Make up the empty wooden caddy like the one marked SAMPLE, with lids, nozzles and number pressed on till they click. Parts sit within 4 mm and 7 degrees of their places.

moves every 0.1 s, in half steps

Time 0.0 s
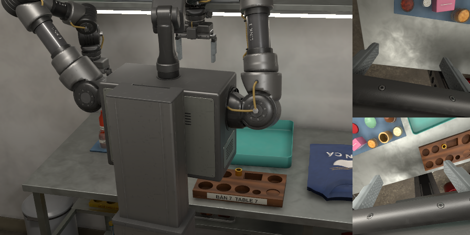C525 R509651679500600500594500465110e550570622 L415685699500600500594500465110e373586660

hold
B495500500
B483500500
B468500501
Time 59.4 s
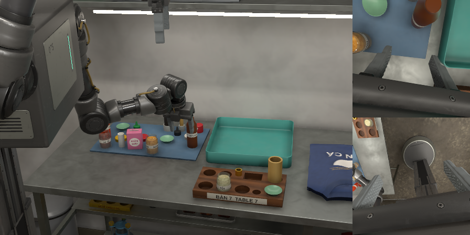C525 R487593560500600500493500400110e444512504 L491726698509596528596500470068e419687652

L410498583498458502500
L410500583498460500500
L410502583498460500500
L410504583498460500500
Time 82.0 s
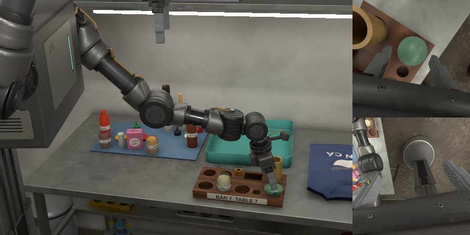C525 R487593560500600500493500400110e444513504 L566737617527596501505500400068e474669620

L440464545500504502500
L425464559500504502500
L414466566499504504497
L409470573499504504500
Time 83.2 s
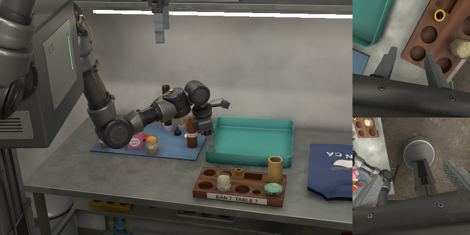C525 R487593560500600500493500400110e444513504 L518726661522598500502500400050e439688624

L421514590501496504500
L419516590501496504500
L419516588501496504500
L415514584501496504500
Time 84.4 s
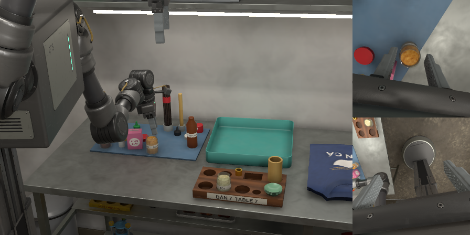C525 R487593560500600500493500400110e444512504 L464729706516599500504500400050e435689632

L403486542501504504500
L418486535500504502500
L435490525501504504500
L458502516
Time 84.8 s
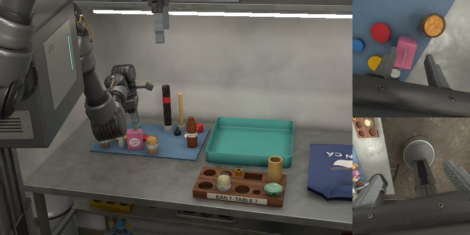C525 R487593560500600500493500400110e444513504 L447727713515599500501500400050e434688638

L480522505500502502500
L496528501
hold
hold
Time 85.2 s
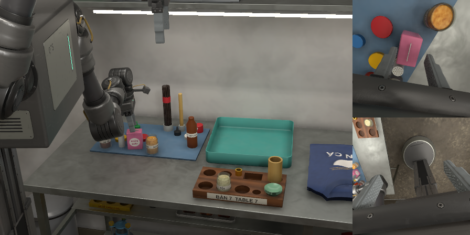C525 R487593560500600500493500400110e444513504 L445731714514599500500500400050e432689638

L500500500
hold
hold
L503508504
L507518507500502500500
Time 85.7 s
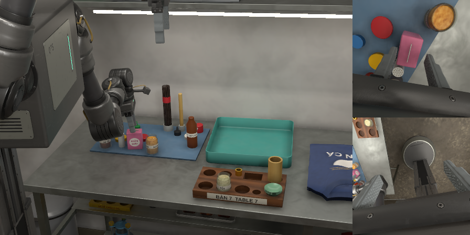C525 R487593560500600500493500400110e444512505 L445732714514599500500500400050e432689638

L505528507
L502534502
L500536500
L500534498
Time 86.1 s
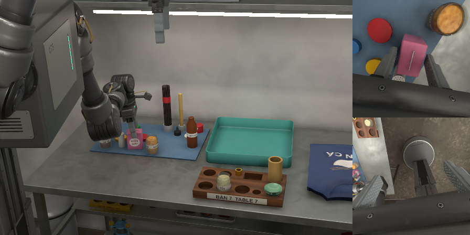C525 R487593560500600500493500400110e444513504 L446739715514599500499500400050e430689638

L500524500
L500514500
L500506500
hold
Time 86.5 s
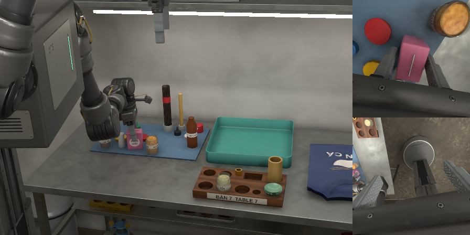C525 R487593560500600500493500400110e444512504 L446741715514599500499500400050e429689638

hold
L500498500500500500489
L500500500
hold
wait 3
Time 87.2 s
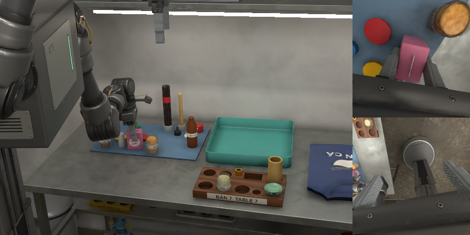C525 R487593560500600500493500400110e444512504 L446741715514599500499500400040e429689638

L498480498
L498460498
L500440500
L502432500
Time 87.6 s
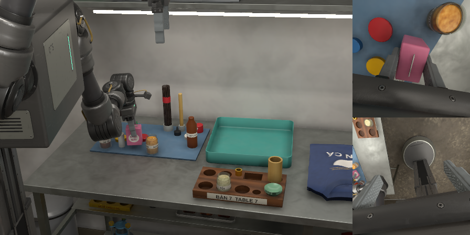C525 R487593560500600500493500400110e444513505 L446735715514599500499500400040e431689638

L502434502500500502500
L506446503
L526462513499502504500
L545472520499502504500
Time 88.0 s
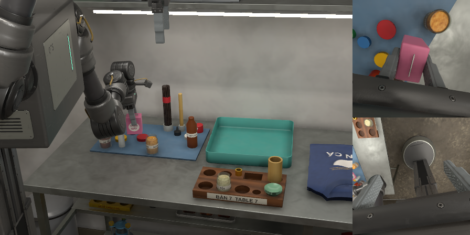C525 R487593560500600500493500400110e444513505 L448724716513599500499500400040e434688641

L569476529499504506500
L588478534501504504500
L602478538501504504500
L610478537500506502500
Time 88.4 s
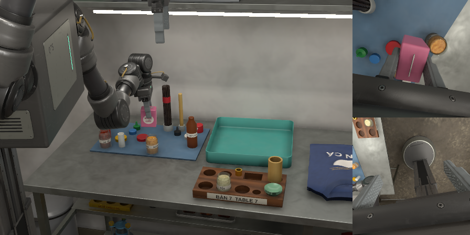C525 R487593560500600500493500400110e444512504 L464720722509600499497500400040e437685651

L614478535500506502500
L615480531500506500500
L618480524500506500500
L620482518502506500500
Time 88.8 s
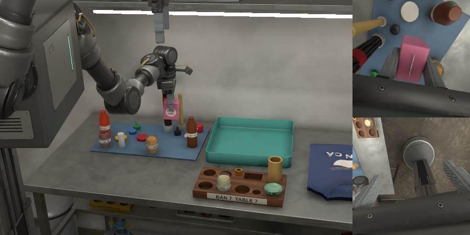C525 R487593560500600500493500400110e444512504 L487716728507600499492499400040e446676663

L620482506502508498500
L620482494500508498500
L618484474499508496500
L613486456499508496500
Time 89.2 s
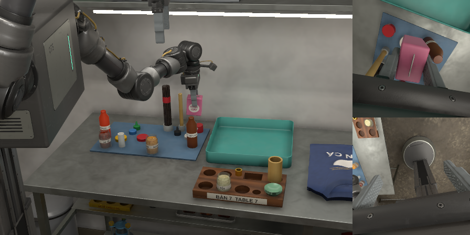C525 R487593560500600500493500400110e444512504 L510713728507600499487499401040e457667669

L604490433499510494500
L592492419499510496500
L578500405501508496500
L569504398499506496500
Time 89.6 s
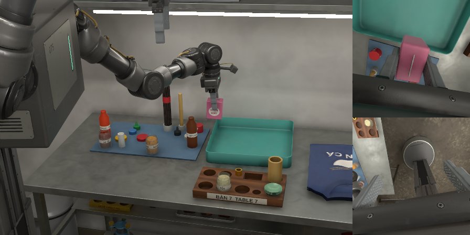C525 R487593560500600500493500400110e444512505 L528712713509600498481500402040e465665663

L558510391499506494500
L551514390499506496500
L545520389499506496500
L543522389498506498500
